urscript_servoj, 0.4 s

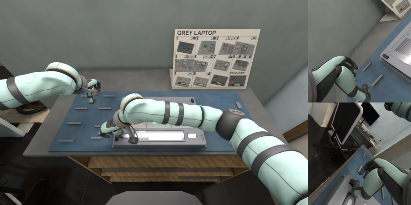R joints 68 15 -65 97 81 -69 18, 361 163 47, 0 6 -100, 2 100 6, 10, tips 14 24 90, 15 55 92, 5 37 62. L joints 64 73 -58 119 75 -81 87, 514 242 115, 0 0 -100, -100 3 0, 31, tips 13 -9 92, 13 -70 92, 5 -36 62. Torso joints 245. Base. Head 0 43. Camera 140 2 526, 64 0 -77, 0 -100 0
servoj([1.1834, 0.2567, -1.1329, 1.6900, 1.4174, -1.2084, 0.3167]) # right
rq_move(224) # right
set_thumb([0.014, 0.024, 0.090]) # right
set_index([0.015, 0.055, 0.092]) # right
set_middle([0.005, 0.037, 0.062]) # right
servoj([1.1091, 1.2791, -1.0044, 2.0686, 1.3081, -1.4155, 1.5246]) # left
rq_move(155) # left
set_thumb([0.013, -0.009, 0.092]) # left
set_index([0.013, -0.070, 0.092]) # left
set_middle([0.005, -0.036, 0.062]) # left
set_torso([0.245])
set_base([0.000, 0.000, 0.0000])
set_head([-0.0013, 0.7521])

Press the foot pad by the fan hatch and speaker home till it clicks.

servoj([1.1565, 0.2435, -1.1465, 1.6553, 1.3936, -1.1799, 0.2772]) # right
rq_move(223) # right
servoj([1.1066, 1.2789, -1.0036, 2.0604, 1.3081, -1.4075, 1.5150]) # left
set_base([0.000, 0.000, -0.0002])
